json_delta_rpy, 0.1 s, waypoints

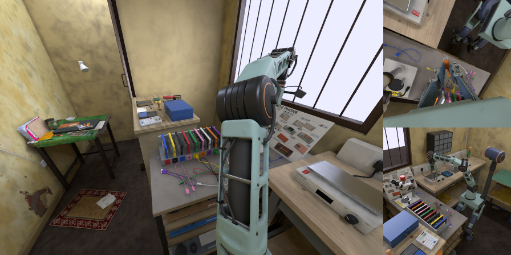R 350 -324 1114, -16 12 -98, -62 76 20, 15. Base. Camera 7 106 1391, 83 -27 -48, -31 -95 0

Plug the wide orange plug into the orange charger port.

{"arm": {"position": {"x": -7.1, "y": 2.2, "z": 63.0}, "rotation": {"roll": -4.5, "pitch": -6.6, "yaw": 12.0}, "grip": 0.00}, "base": {"forward": 0.0, "left": -0.1, "turn_left": 0.0}}
